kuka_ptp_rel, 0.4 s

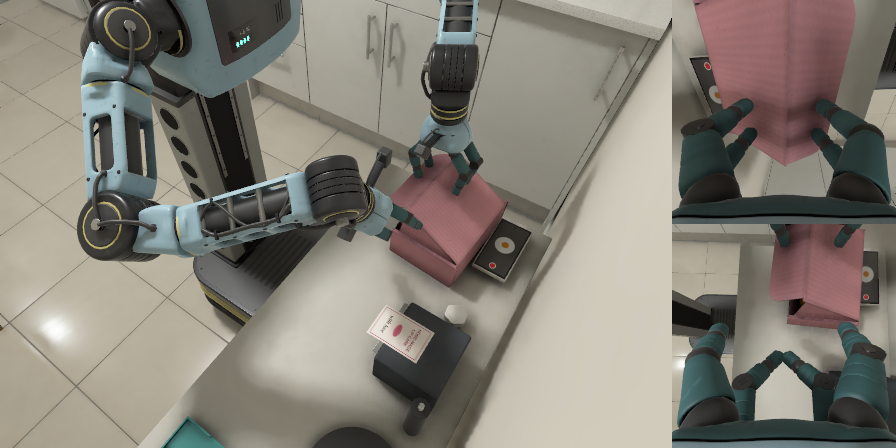R joints 42 46 -37 103 87 -89 40, 470 -143 160, -2 54 -84, 100 3 0, 112, tips 19 -66 131, 19 64 132, -19 5 131, -19 -8 133. L joints 87 20 -93 86 -98 82 -117, 508 32 133, 11 -1 -99, -99 9 -11, 64, tips 18 41 131, 19 -40 131, -19 -39 131, -19 40 131. Torso joints 666. Base. Camera 686 -554 755, -36 49 -80, 82 57 -2

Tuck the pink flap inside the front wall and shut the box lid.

L: PTP_REL {A1 -0.44, A2 -1.46, A3 -0.06, A4 -3.68, A5 0.01, A6 -0.56, A7 -2.16}
L: GRIP(48.9)
L: SET_thumb({thumb_x 0.0, thumb_y -7.7, thumb_z 0.0})
L: SET_index({index_x 0.0, index_y 7.9, index_z 0.0})
L: SET_middle({middle_x 0.0, middle_y 8.4, middle_z 0.0})
L: SET_ring({ring_x 0.0, ring_y -8.6, ring_z 0.0})
